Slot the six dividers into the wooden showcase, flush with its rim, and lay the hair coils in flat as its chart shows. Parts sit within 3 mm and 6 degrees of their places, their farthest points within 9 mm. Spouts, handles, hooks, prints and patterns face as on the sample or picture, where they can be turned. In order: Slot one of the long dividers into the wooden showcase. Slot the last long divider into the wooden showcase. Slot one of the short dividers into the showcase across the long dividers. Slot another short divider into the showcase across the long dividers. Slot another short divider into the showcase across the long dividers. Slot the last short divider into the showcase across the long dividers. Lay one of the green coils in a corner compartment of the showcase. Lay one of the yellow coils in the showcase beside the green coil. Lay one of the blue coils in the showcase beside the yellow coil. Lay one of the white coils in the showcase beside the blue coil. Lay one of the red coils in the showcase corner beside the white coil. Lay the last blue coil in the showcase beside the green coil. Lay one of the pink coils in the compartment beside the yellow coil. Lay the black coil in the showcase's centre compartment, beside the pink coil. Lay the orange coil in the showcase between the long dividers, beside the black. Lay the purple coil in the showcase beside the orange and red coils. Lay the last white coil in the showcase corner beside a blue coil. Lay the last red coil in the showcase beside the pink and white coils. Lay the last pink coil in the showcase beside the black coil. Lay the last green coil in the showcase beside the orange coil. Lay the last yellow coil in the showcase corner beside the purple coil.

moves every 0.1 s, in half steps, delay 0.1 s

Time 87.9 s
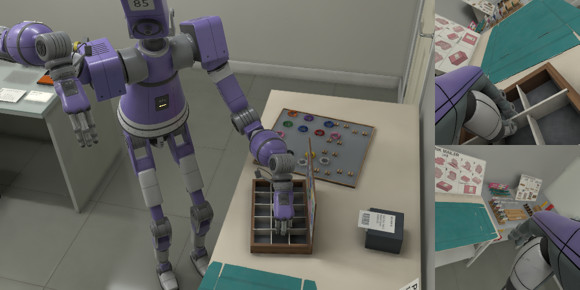C540 R399709522500600500543500410096t515488623i521606624m504606625r487607622e334684591 L530841542501600490500510600000t514460624i523448626m506447625r490457556e506799640

L500512500
L500514500t507466482
L500514500i498518491
L501514502
hold
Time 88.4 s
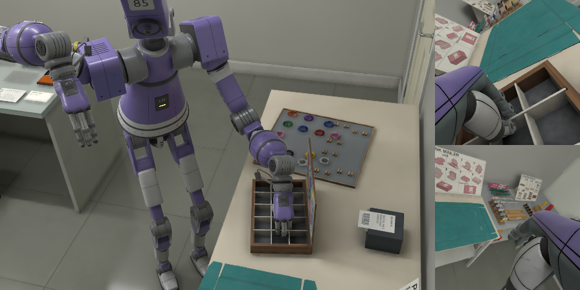C540 R399709522500600500543500410096t515488623i521606624m504606625r487607622e334684591 L530843542501599490500510599000t514460624i522449625m504448624r490457556e506799640

L498514501t506466482i495516492
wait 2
Lt502482493i497508496m501508496
L498512501t501500500i501500500m500501500
L498510501t500501500i500499500m500499500
L498506501t500501500i500499500m499498500
L500502500t500501500i500498500m499498500
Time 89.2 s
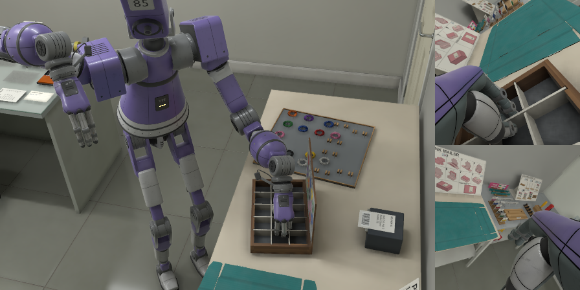C540 R399710522500600500543500410096t515488623i521606624m504606625r487607622e334684591 L530844542501600490500510600001t514462624i525448626m505446625r490457556e505799640

L501494502t501502500i500498500m499498500
L501478502t501506500i500491500m500494500r500502504e496500497
L500460500t501505500i499493500m502494500r500503506
L499446498t500502500r500503507
L500444500m502499501r500501505
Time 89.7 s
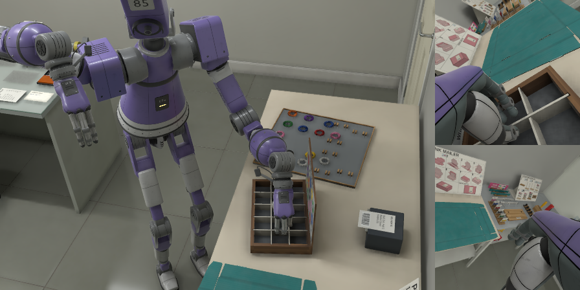C540 R399709522500600500543500410096t515488623i521606624m504606625r487607622e334684591 L529838542501600490500510600013t515468624i524440625m505440625r490459560e505799640

L500464500r500500504
hold
L500500500
Lr500500501
hold
Lt500505501i500493501m500503497
Lt500518503i498479503m499514485
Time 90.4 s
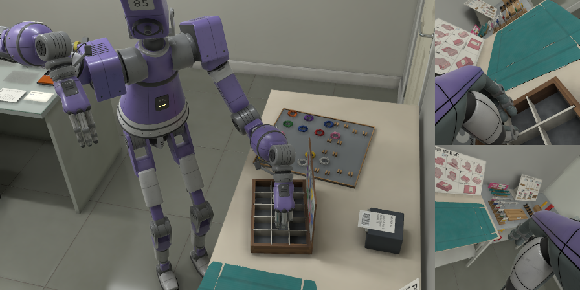C540 R399709522500600500543500410096t515488623i521606624m504606625r487607622e334684591 L530832542501600490500510600013t514467624i524439626m506439626r490460566e507798639

Lt500533501i497466501m499518467
Lt501538498i495465497m499511459
Lt501528496i495476495m500502468
Li494488497m501499483
Lm501500493
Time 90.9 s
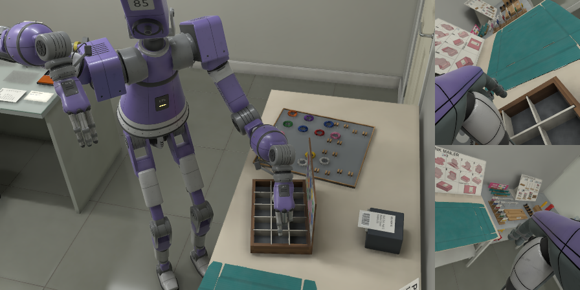C540 R399709522500600500543500410096t515488623i521606624m504606625r487607622e334684591 L530832542501600490500510600068t515509624i518396624m505456579r490460566e507798639

hold
L500500504t500493501i500503501
L503500521t500487501i500507501
L508500543t500485501i500511501
L511500573t500487500i500510500
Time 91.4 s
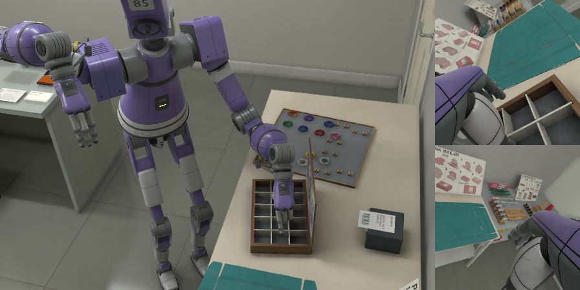C540 R399709522500600500543500410096t515488623i521606624m504606625r487607622e334684591 L530832545501600490500510600058t516502624i515402626m506456574r490460566e507799641

L513500594t500487500i500506499
L516500606t500486500i500508499
L518500614t500486500i500511500
L517500612t500489500i500512500e499500598
L517500612t500491500i500512500e494496597
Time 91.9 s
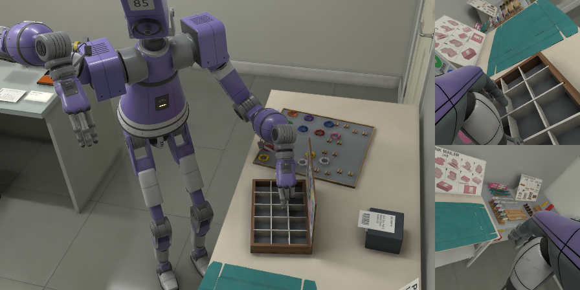C540 R399709522500600500543500410096t515488623i521606624m504606625r487607622e334684591 L535831571501599490500510599029t515482624i515418626m506456574r490460566e509802664

L517502612503496501500t500492500i500512500
L517502612503492501500t500492500i500512500
L517500612503486501500t500495500i500512500
L518500614503482501500t500492498i501509498m500500499r500500499
L516500615503480501500t500499500i500502500m500499500r500501500e452480584
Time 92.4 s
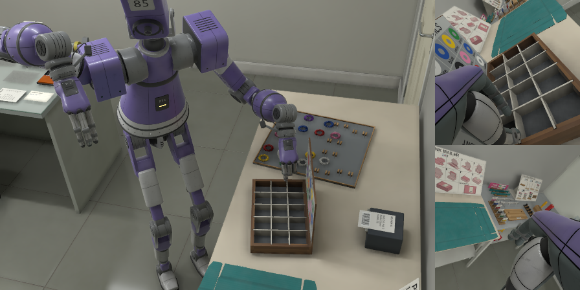C540 R399709522500600500543500410096t515488623i521606624m504606625r487607622e334684591 L540831601501600491493509599009t515471624i515436626m506457574r490460566e505799690

L516502615503480501500t500497499i500505499m500499500r500501500e446480576
L517502612503482501500t501486495i502517494m500500498r500500498e447476568
L518502614503482501500t500501500i500501500m500501500r500499500
L517500612503480501500t500491498i501507498m500501499r500499499
L517502612504480500500t499507503i498491503m500500501r500500501
